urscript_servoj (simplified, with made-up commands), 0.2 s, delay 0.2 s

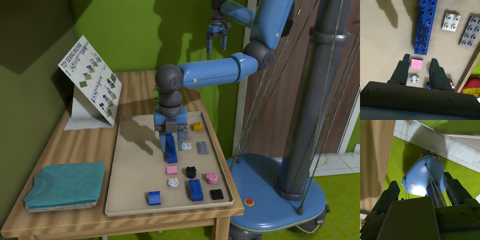R joints 12 -15 127 0 -112 27, 326 -266 158, 0 1 -100, -63 -78 0, 94. L joints 43 8 87 0 -95 63, 377 493 72, 0 0 -100, -96 -28 0, 41. Torso joints 748. Base. Camera 194 1153 574, 20 -84 -51, -98 -22 -2
right: servoj([0.2077, -0.2558, 2.2111, 0.0055, -1.9594, 0.4742])
right: rq_move(0)
left: servoj([0.7527, 0.1397, 1.5251, 0.0028, -1.6654, 1.1051])
left: rq_move(143)
set_torso([0.748])
set_base([0.000, 0.000, 0.0000])

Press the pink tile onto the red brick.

left: servoj([0.8236, 0.1850, 1.4341, -0.0020, -1.6157, 1.0258])
set_base([0.000, 0.000, -0.0002])
